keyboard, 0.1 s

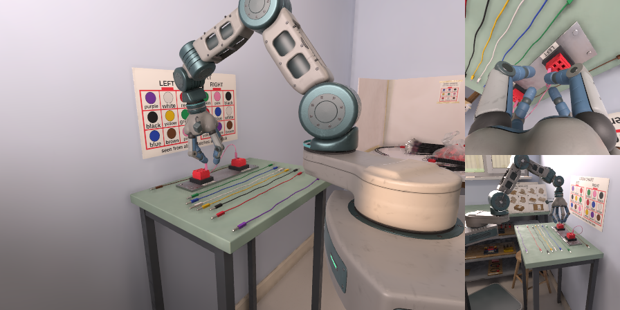R -86 186 807, 15 97 17, -74 -1 67, 44, tips 0 -32 157, 18 0 150, 0 31 157, -32 0 157. Base. Camera 1120, -1 22 98, 100 4 0

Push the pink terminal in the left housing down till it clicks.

> r10 index 1 0 -1 B 0 0 -0.1
